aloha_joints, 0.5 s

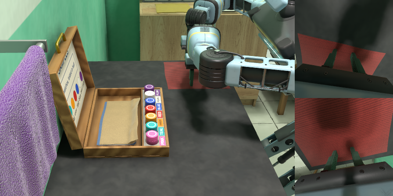R joints 121 78 -92 132 86 -87 -35, 387 -341 13, 1 -1 -100, 100 -1 1, 40. L joints 122 -12 -92 86 -92 88 9, 389 -154 13, 0 -1 -100, 100 1 0, 42. Torso joints 290. Base. Camera 623 1040 680, -2 -85 -53, -100 2 0
[2.136, -0.203, -1.611, 1.505, -1.602, 1.530, 0.149, 0.38, 2.119, 1.357, -1.601, 2.302, 1.501, -1.521, -0.618, 0.36, 0.290, 0.000, 0.000, 0.000]

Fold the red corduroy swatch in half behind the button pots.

[2.132, -0.207, -1.612, 1.490, -1.595, 1.534, 0.138, 0.21, 2.115, 1.351, -1.602, 2.295, 1.501, -1.520, -0.620, 0.13, 0.290, 0.000, 0.000, 0.000]
